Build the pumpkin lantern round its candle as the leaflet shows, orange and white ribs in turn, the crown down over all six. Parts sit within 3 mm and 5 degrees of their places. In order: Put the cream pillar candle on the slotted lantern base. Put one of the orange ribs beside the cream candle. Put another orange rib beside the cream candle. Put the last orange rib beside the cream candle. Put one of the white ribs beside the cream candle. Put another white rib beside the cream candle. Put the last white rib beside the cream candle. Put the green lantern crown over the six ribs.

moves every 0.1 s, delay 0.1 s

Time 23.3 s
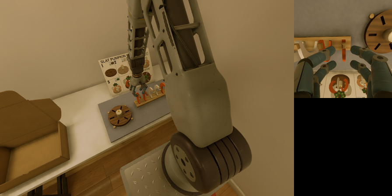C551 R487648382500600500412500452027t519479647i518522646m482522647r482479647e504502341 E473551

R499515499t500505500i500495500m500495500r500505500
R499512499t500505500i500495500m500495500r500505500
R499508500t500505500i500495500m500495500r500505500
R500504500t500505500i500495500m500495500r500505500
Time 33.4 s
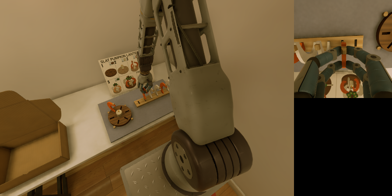C551 R497644387500600500409500459002t518493645i518511645m482511645r482493645e511499342 E473551

R469485475499540500500
R463491470499549500500
R462495468499552501500
R461497467500553501500
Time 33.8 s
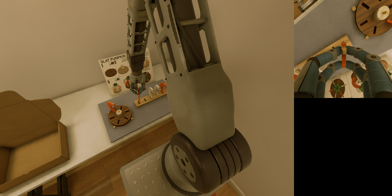C551 R485640377500600500401500512002t518493645i518511645m482511645r482493645e506495335 E473551

R461500468500553501500
R463502470500550501500
R468506474500544501500
R478513482500530501500
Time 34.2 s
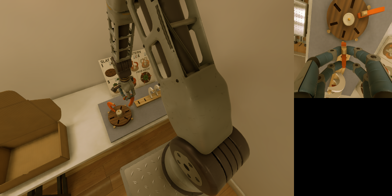C551 R470640365499600501433499574002t518493645i518511645m482511645r482493645e496493328 E473551

R488518490500517501500
R496515496499507500500
R499508499
R500503500
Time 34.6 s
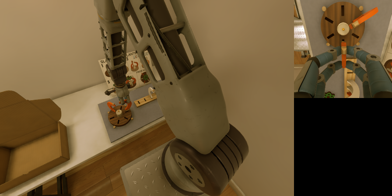C551 R465646361499600501451499587002t518493645i518511645m482511645r482493645e489497328 E473551

R500502500500500501500
R500500500
hold
R500500500
